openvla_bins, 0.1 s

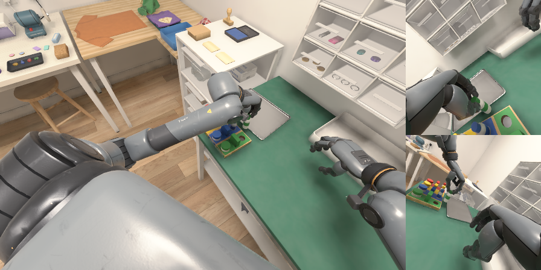R 355 72 525, -5 27 96, -13 -96 26, 44, tips 17 17 124, 26 77 125, 6 77 125, -15 77 121. L 168 -73 649, 11 51 86, -81 54 -22, 9, tips 17 -35 123, 25 -62 125, 6 -59 124, -14 -43 57. Base. Camera 611, 0 -56 -83

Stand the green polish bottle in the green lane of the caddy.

128 128 128 128 128 128 117 128 128 128 128 128 128 128 128 128 128 128 128 126 134 125 128 128 128 0 128 130 129 128 128 128 128 128 128 128 128 128 128 128 128
